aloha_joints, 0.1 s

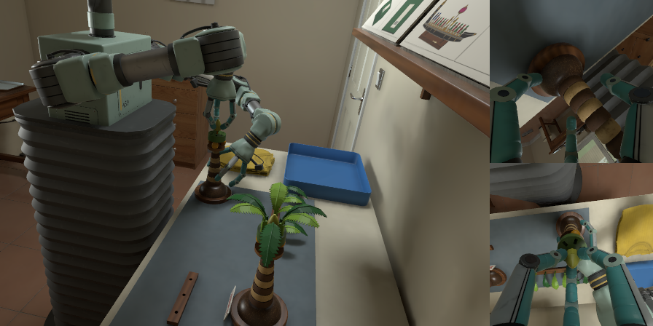R joints 107 -3 -93 104 -101 96 -157, 336 114 274, -5 3 -100, 59 81 -1, 18, tips 0 -16 146, 16 10 146, -14 9 146. L joints 67 39 -86 99 -101 101 -66, 354 127 87, -56 -32 -77, 10 -94 32, 99, tips 0 58 146, 50 -29 146, -49 -29 147. Torso joints 430. Base. Camera 571 -909 648, -12 89 -43, 98 18 10
[1.171, 0.683, -1.504, 1.720, -1.759, 1.768, -1.159, 0.70, 0.000, 0.058, 0.146, 0.050, -0.029, 0.146, -0.049, -0.029, 0.147, 1.872, -0.050, -1.622, 1.821, -1.767, 1.675, -2.748, 0.13, 0.000, -0.016, 0.146, 0.016, 0.010, 0.146, -0.014, 0.009, 0.146, 0.430, 0.000, 0.000, 0.000]

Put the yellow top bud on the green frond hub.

[1.171, 0.683, -1.504, 1.721, -1.759, 1.768, -1.158, 0.70, 0.000, 0.058, 0.146, 0.050, -0.029, 0.146, -0.050, -0.029, 0.147, 1.860, -0.052, -1.631, 1.827, -1.778, 1.664, -2.737, 0.02, 0.000, -0.012, 0.145, 0.012, 0.006, 0.144, -0.010, 0.006, 0.144, 0.430, 0.000, 0.000, 0.000]
